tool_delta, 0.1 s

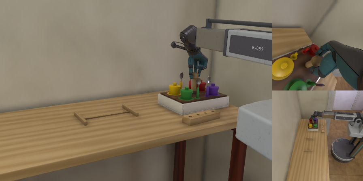R 290 308 1449, 0 100 -1, 58 0 82, 46, tips 15 17 122, 24 78 123, 6 79 123, -8 29 71, -17 31 64. Base. Camera 464, 0 26 97, 100 -2 0

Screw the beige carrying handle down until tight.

R499500500499501448499t500501500i500500500m500500500r499501503l499501504
